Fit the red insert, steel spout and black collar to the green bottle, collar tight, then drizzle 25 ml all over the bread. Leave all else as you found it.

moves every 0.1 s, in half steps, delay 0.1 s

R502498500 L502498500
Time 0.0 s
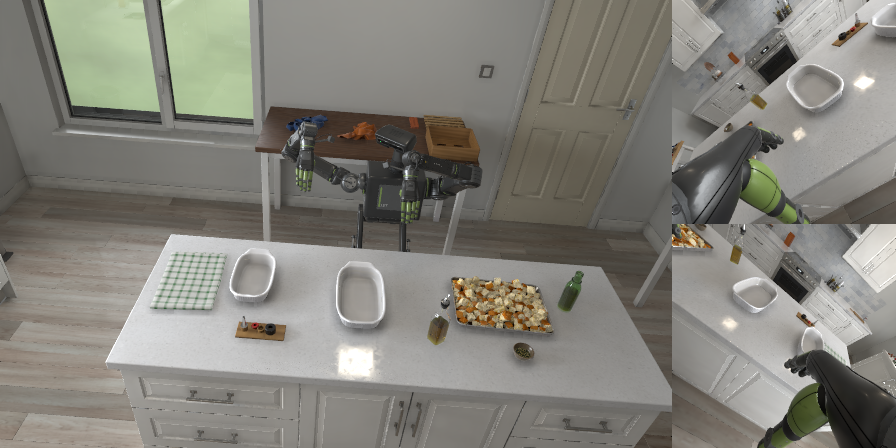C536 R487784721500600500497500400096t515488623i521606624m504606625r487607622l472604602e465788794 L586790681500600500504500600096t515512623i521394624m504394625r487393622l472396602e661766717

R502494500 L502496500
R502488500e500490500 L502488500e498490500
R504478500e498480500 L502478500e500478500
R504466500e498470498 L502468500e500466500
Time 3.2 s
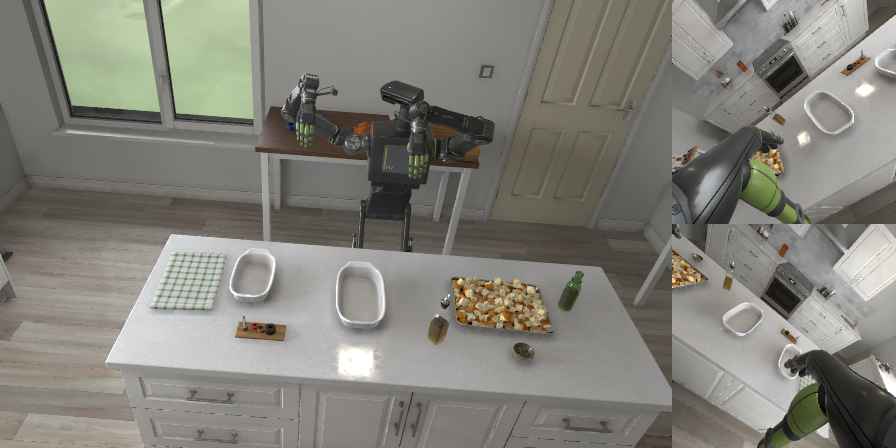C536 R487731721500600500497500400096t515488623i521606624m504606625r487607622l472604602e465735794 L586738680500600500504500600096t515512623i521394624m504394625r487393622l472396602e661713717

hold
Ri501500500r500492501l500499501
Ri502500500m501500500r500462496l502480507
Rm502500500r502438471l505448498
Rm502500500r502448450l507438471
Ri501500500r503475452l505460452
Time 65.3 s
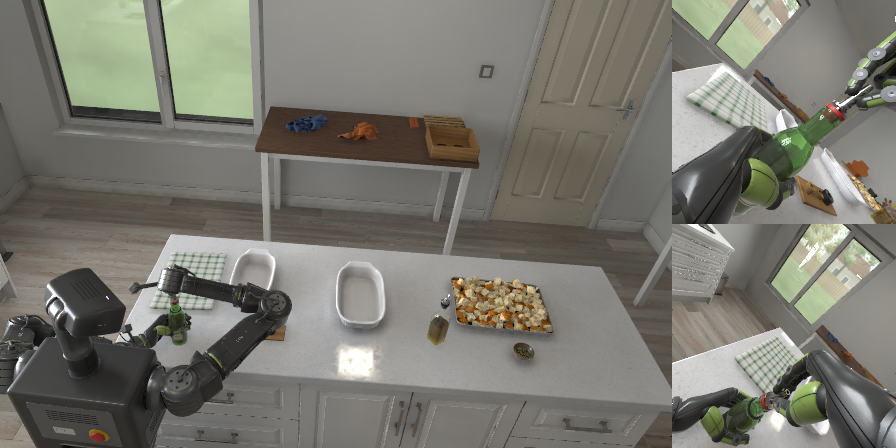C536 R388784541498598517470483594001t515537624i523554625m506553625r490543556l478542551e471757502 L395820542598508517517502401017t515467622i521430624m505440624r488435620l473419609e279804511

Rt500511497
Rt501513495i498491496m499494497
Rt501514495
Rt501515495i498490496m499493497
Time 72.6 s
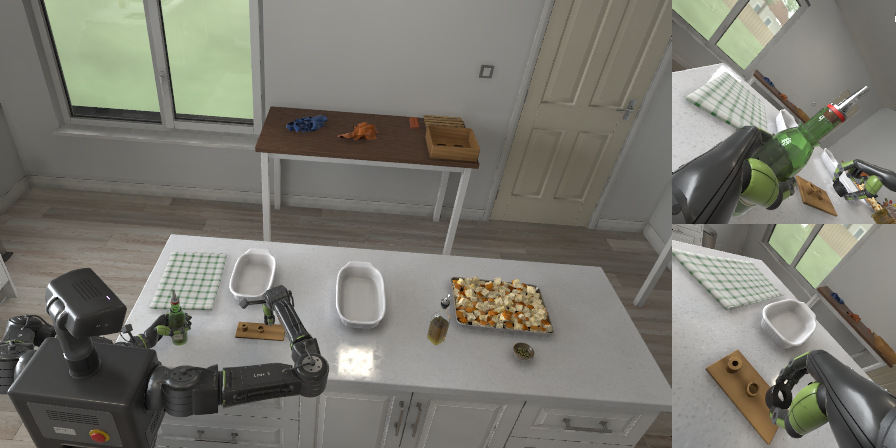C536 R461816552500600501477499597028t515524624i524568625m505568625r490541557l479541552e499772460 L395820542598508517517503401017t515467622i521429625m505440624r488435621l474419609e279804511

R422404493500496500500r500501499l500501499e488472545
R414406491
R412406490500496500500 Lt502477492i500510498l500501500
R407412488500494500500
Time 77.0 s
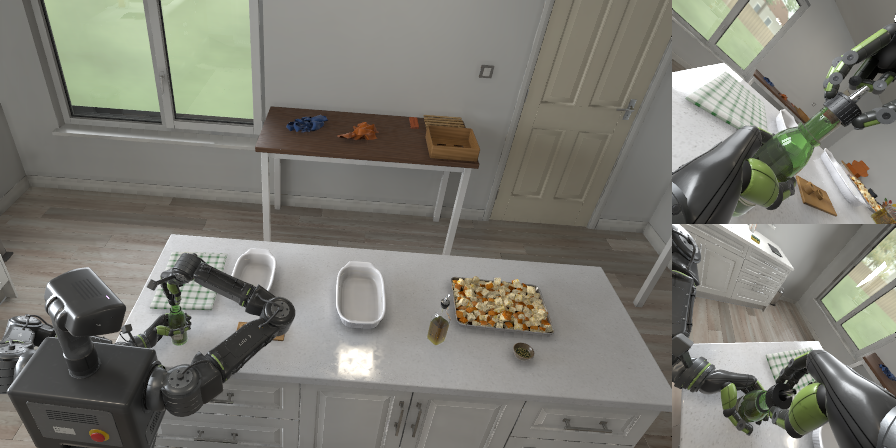C536 R387788541499600501434499575028t515525624i524568625m505568625r490543556l478542551e474762500 L395820542598508517517503401017t516467623i522430624m505440624r488435621l473419608e279804511

R500504498
hold
hold
R500500496500544500500
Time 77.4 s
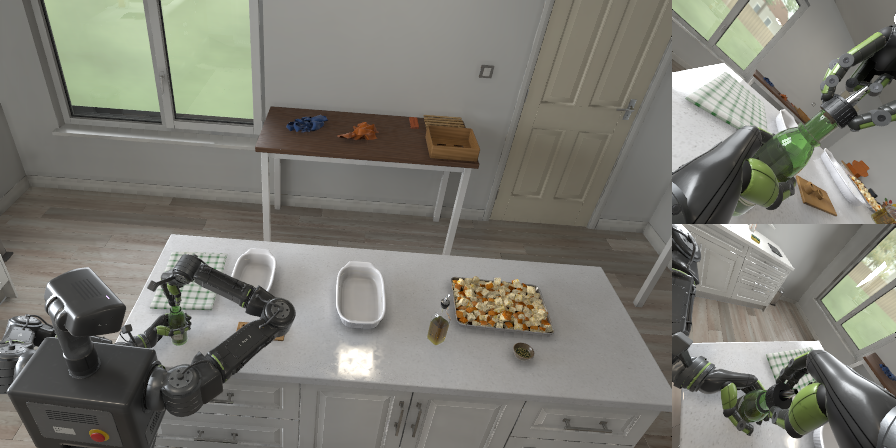C536 R388789541499600501434499575028t515525624i524568625m505568625r490543556l478542551e474763500 L395820542598508517517503401017t516467623i522430624m505440624r488435621l473419608e279804511

R500500496498588500500
R498500496500608500500
R496500498500614500500e422454545
R496500498500616500500t503533488e413418536
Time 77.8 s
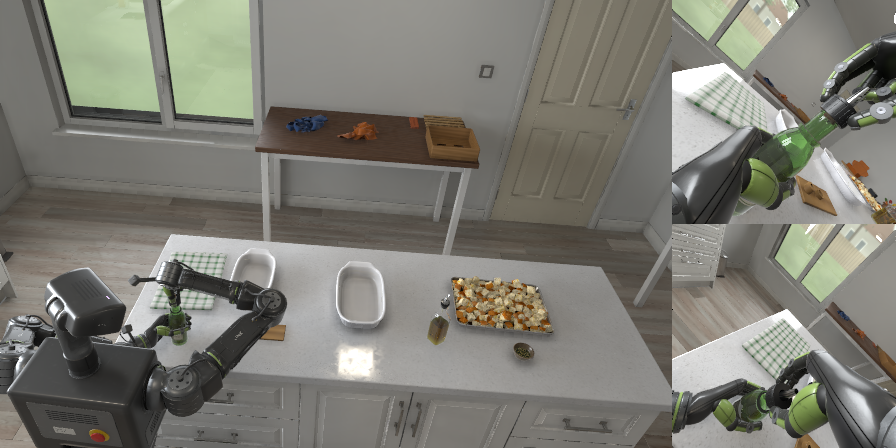C536 R388789541499600500489500599028t515525624i524568625m505568625r490543556l478542551e467758505 L395820541598508517517503401017t515467622i522430624m505440624r488434621l473419608e279804511

R498500498500616498500e405388520
R502500498500616498500e398380504
R502500498500614498500e396392492
R504500498500612498500e395406482
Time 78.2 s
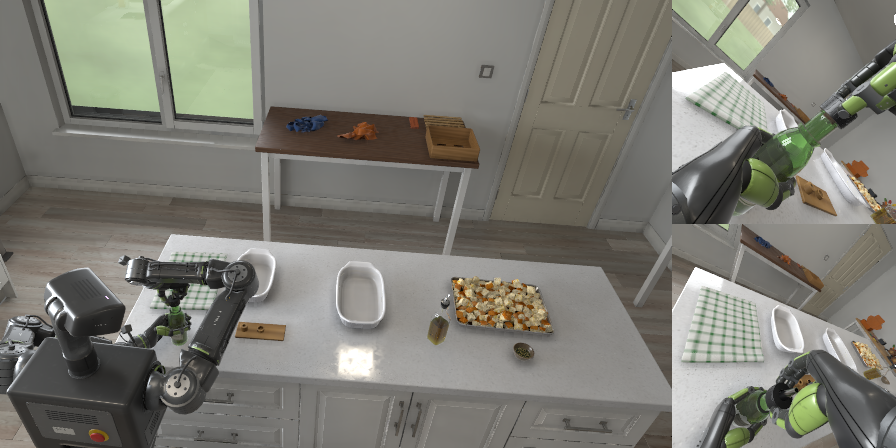C536 R387790541499600500567501574028t515525624i524568625m505568625r490543556l478542551e448738509 L395820541598508517517503401017t515467622i522430624m505440624r488434621l473419608e279804511

R504502498500614500500e393420474
R502500500500614500500e401448478
R502500498500608500500t502527491i498485495m500487495
R502500496500570500500t501511498i499494499m500495499e466508507
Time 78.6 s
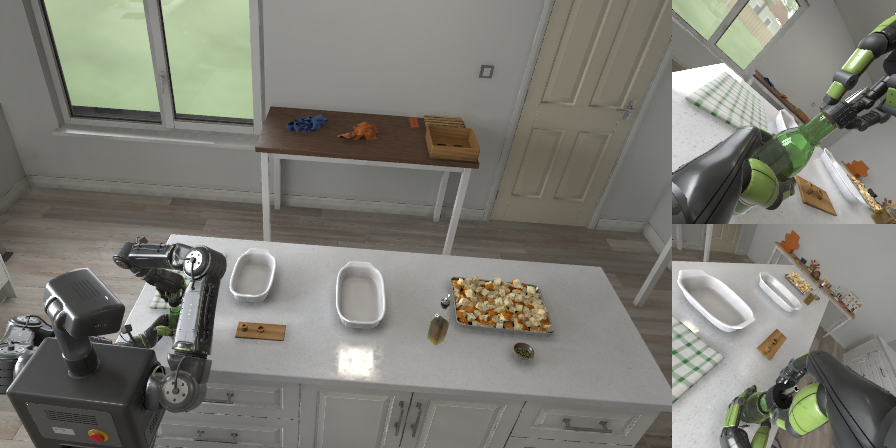C536 R387789541499600501600501500028t515525624i524568625m505568625r490543556l478542551e426721505 L395820542598508517517503401017t515467622i522430624m505440624r488434621l473419608e279804511

R504500494t500499500i500501500m500501500
Rt500498500i500503500m500503500
R504500494500494500500t500496500i500505500m500505500
R504500496500462500500t500494500i500509500m500508500r500500503l500499501e501476482
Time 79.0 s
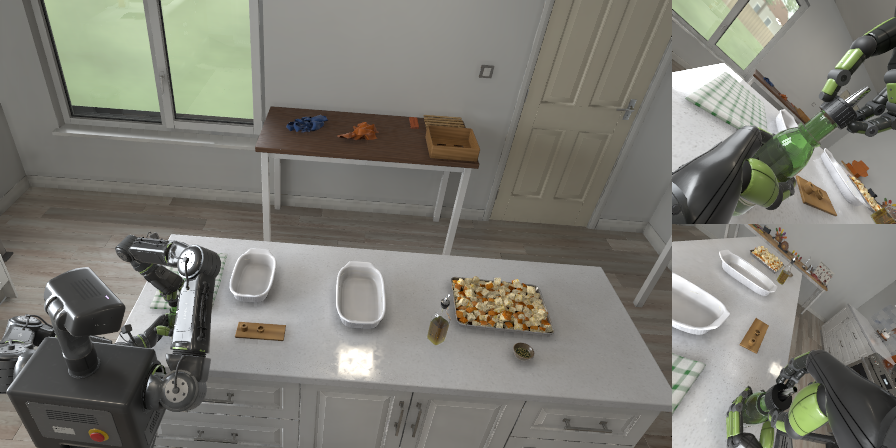C536 R387790541499600501598501479034t515521624i524570625m505570625r490543556l478542551e422722506 L395820542598508517517503401017t515467622i522430624m505440624r488434621l473419608e279804511

R504500498500426500500i500506500m501505500r500498506l501498505
R502496496500408500500m501503500r500499504l500499504
R502496498500404500500t500501500r500498505l501499506
R504498500500404500500t500501500
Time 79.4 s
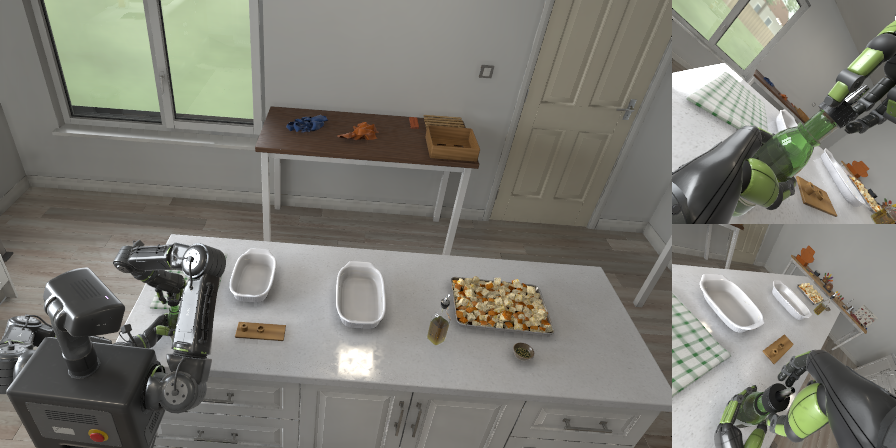C536 R388790541499600500595501532046t515516624i524577625m506576625r490542561l478540555e427717502 L395820542598508517517503401017t516467623i522430624m505440624r488434621l473419608e279804511

R502498500500404500500r500498503l501499504
R502498498502404500500r500500502
R502498498502404500500r500500502e589514480
R502498498500406500500
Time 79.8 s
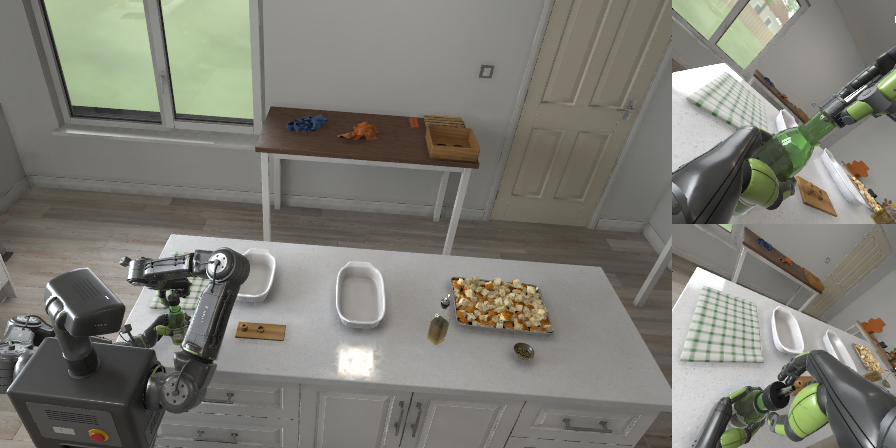C536 R388790541499600501551500586045t515517624i524577625m506576625r490540565l479539559e443717498 L395820542598508517517502401017t516467623i522430624m505440624r488434621l473419608e279804511

R500498500500404500500
R500500500500404500500e589544478
R500500500500406500500t500505500i500495500m500495500
R500498500500410500500
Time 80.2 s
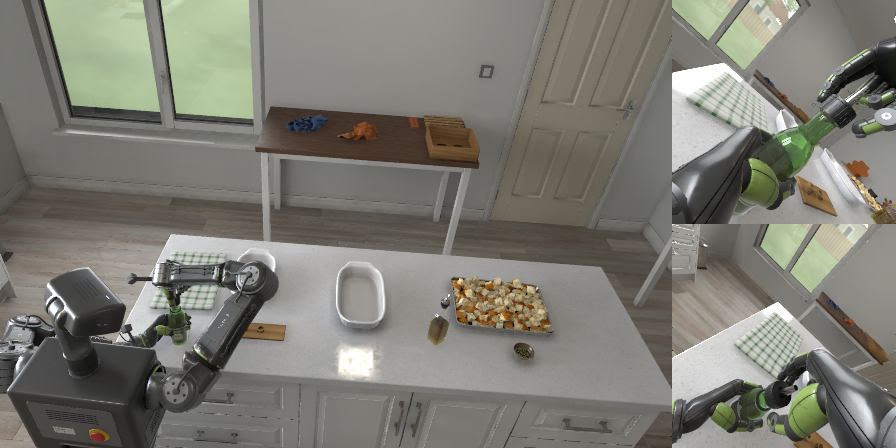C536 R388790541500600500482500598045t515517624i524577625m506576625r490540566l479539560e462723494 L395820542598508517517503401017t516467623i522430624m505440624r488435621l473419608e279804511

R500498500500414500500t500505500i500495500m500495500
R500498500500438502500t500504500i500494500m500495500
R500498500500470502500t500504500i500499500m500495500
Rt500504500m500495500
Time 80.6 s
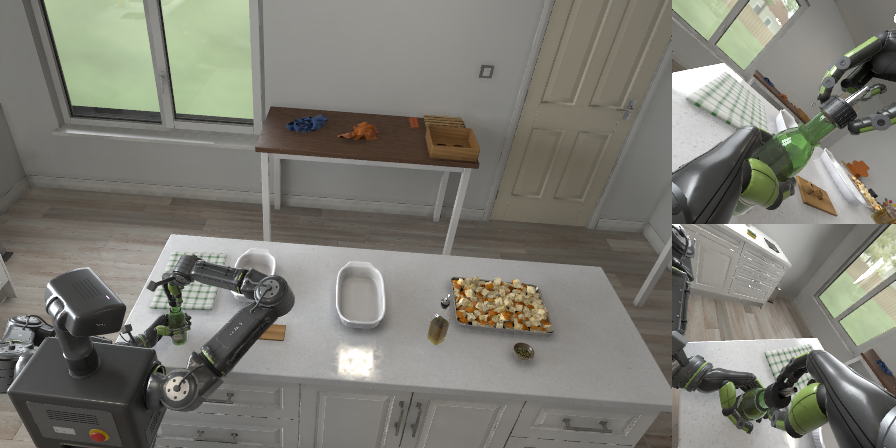C536 R388790542499600501435499576033t515522624i524571626m506569625r490540566l479539560e473734491 L395820542598508517517503401017t516467622i522430624m505440624r488434621l473419608e279804511

Rt500507499i499494499m500497499
Rt501519495i498487497m500491496r500500497l500500498
R500500498t502525492i498484496m500488495
Ri498486496r500500497l501500497
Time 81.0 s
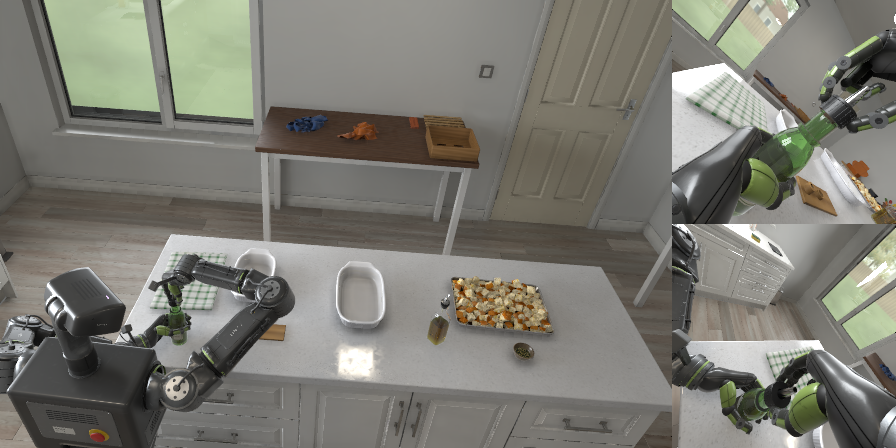C536 R388790542499600501434499575029t515525624i524570626m506568625r490540564l479539559e474734491 L395820542598508517517503401017t516467622i522430624m505440624r488434621l473419608e279804511

R500500496t503524492i498484496m499488495r500500497
Rr500500497l501501497
Rm499488496r500500497
hold
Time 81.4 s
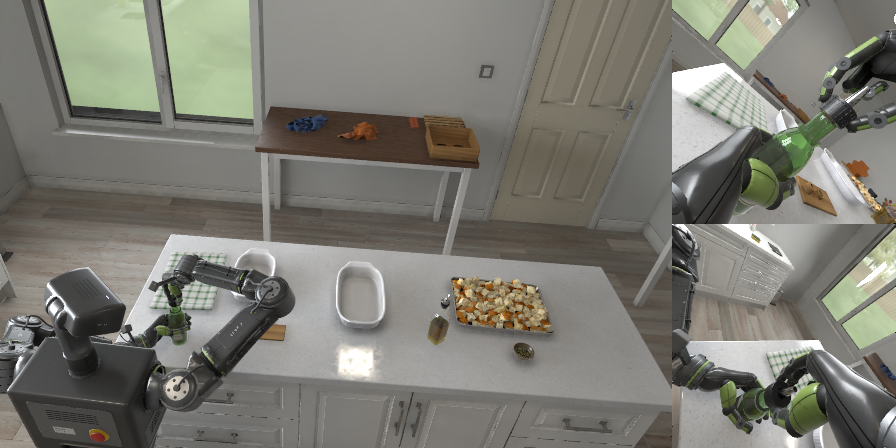C536 R388790542499600501434499575028t514525624i524570626m506567625r490540561l479540555e474735491 L395820542598508517517503401017t515467622i522430624m505440624r488434621l473419608e279804511

Rr500501497l500500498
R500500498500508500500t504527491i498483495m500487495l500500498
R500500496500538500500t504531489i498481495m500485494l500500498e480470499
R500500496500568500500t504534487i498479494m500484493r499501498l500501498
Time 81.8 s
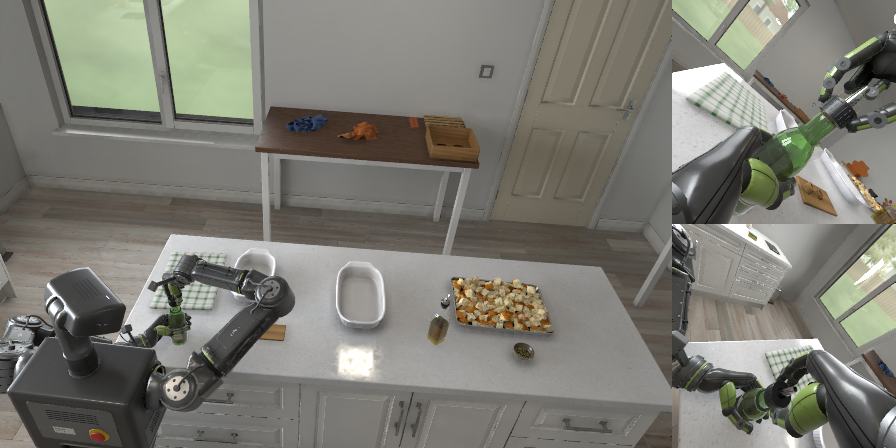C536 R388790542499600501438499579028t514525624i524570625m506567625r490541558l479540553e474734491 L395820542598508517517503401017t516467622i522430624m505440624r488434621l473419608e279804511

R500500496500586500500e451466520
R500500496498602500500t505534487i497480494r500501499l500501499
R500500496500610500500r500502499
R500500496500614500500e391458532
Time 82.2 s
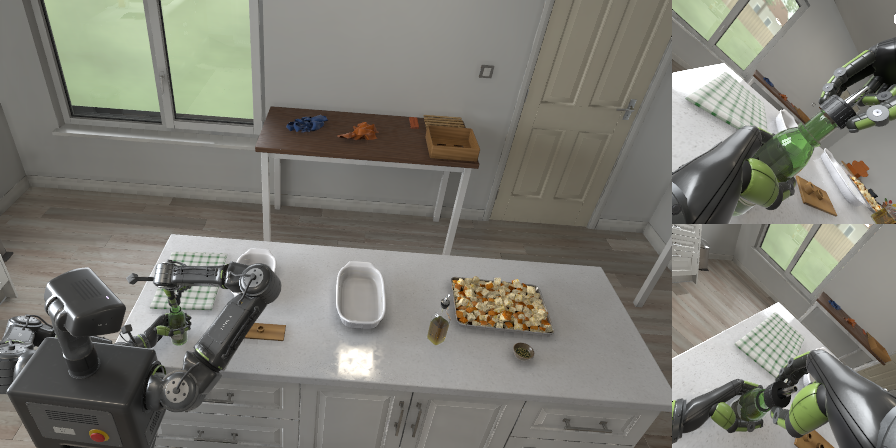C536 R388790541499600500500500600027t514526624i525569626m506567625r490542556l478541551e464726495 L395820542598508517517503401017t515467622i522430624m505440624r488434621l473419608e279804511

R500500496500614498500
R500500496500616498500e389480528
R500500496500614498500e395486520
R500500496500616498500e403494516
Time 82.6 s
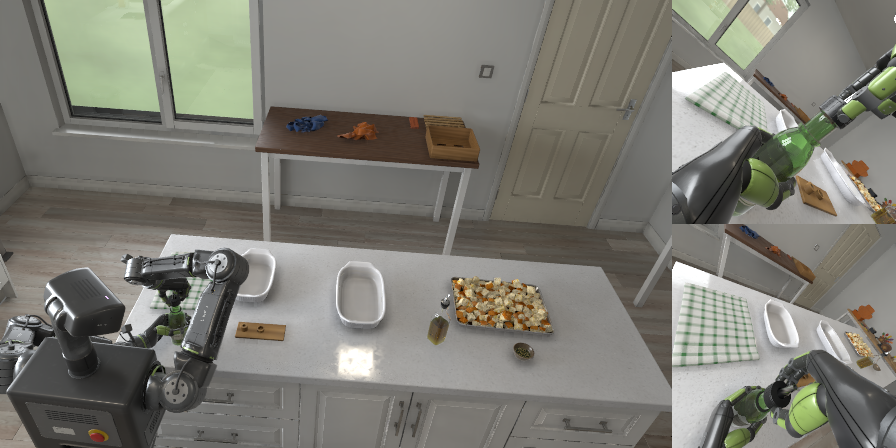C536 R388790541499600500575501567027t514525624i525569626m506566625r490543556l478541551e442719501 L395820542598508517517503401017t516467622i522430624m505440624r488434621l473419608e279804511

R500500496500614500500
R500500498500614500500e433518519
R500500498500592498500t504520494i498489497m500492497
R500500498500550498500t500502500i500499500m500499500e470508505
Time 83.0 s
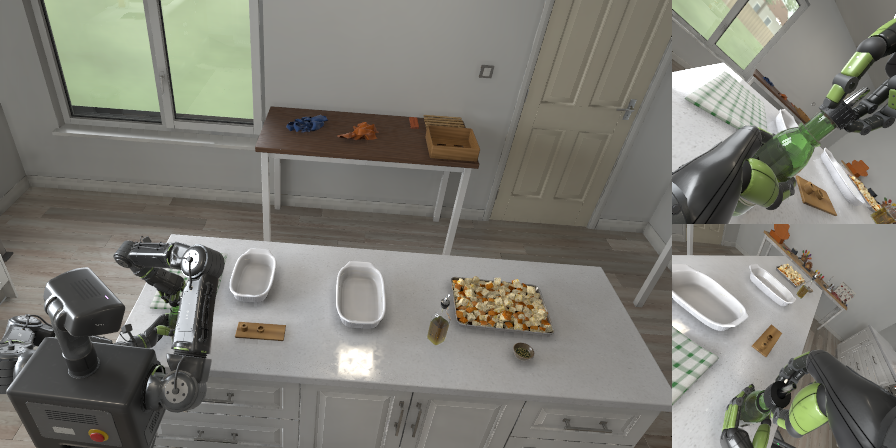C536 R387790540499600501600501491028t514525624i525569626m506566625r490543556l478541551e425720504 L395820542598508517517503401017t516467622i522430624m505440624r488435621l473419608e279804512

Rt500498500i500502500m500502500
Rt500497500i500504500m500504500
R502500498500480500500t501493500i500509500m500509500r500499502l500499502
R502500498500444500500i499506500r500498504l500499503
